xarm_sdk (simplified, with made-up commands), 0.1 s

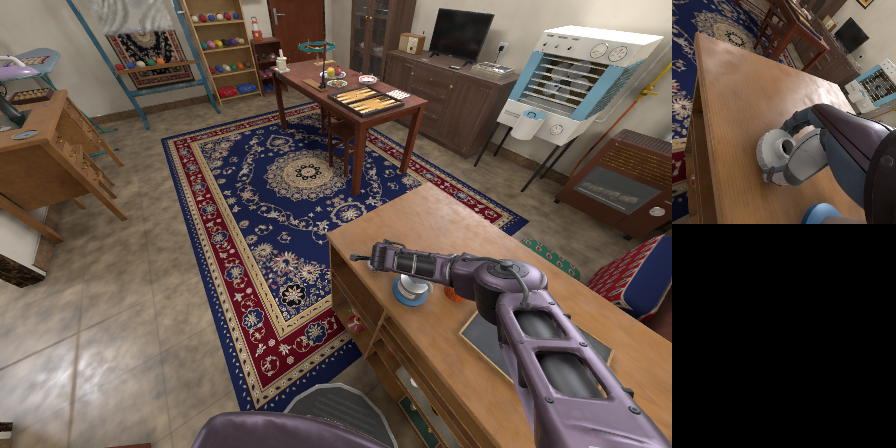R 557 30 15, 0 0 -100, 100 5 0, 51, tips 13 8 104, 19 71 105, 5 72 105, -9 36 47, -18 35 43. Base. Camera 126 25 669, 63 22 -75, 33 -95 0
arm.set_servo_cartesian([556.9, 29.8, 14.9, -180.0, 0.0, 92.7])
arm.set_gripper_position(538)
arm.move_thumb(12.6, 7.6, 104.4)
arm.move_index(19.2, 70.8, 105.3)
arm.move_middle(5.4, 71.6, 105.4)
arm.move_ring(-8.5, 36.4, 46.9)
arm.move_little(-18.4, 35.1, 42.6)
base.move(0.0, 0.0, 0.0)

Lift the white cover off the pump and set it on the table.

arm.set_servo_cartesian([557.0, 30.0, 14.9, -180.1, 0.0, 92.8])
arm.set_gripper_position(597)
arm.move_thumb(12.6, 4.0, 104.5)
arm.move_index(19.3, 74.8, 105.3)
arm.move_middle(5.5, 75.6, 105.4)
arm.move_ring(-8.6, 36.6, 46.8)
arm.move_little(-18.1, 35.1, 42.6)
